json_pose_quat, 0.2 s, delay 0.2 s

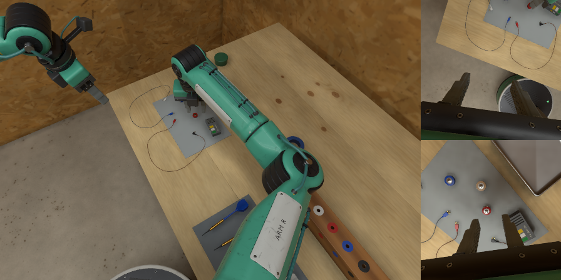R 706 -168 55, 7 0 -100, 6 -100 1, 37. L 616 71 222, 17 -15 -97, -68 -74 0, 68. Camera 190 -278 725, 51 7 -86, 9 -100 -2
{"right": {"position": [0.706, -0.168, 0.055], "rotation": [0.003, 0.999, 0.028, 0.036], "gripper": 0.037}, "left": {"position": [0.616, 0.071, 0.222], "rotation": [0.040, 0.925, -0.362, 0.106], "gripper": 0.068}}

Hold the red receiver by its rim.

{"right": {"position": [0.709, -0.165, 0.042], "rotation": [0.002, 0.999, 0.032, 0.039]}, "left": {"position": [0.633, 0.022, 0.183], "rotation": [0.064, 0.936, -0.272, 0.216], "gripper": 0.039}}
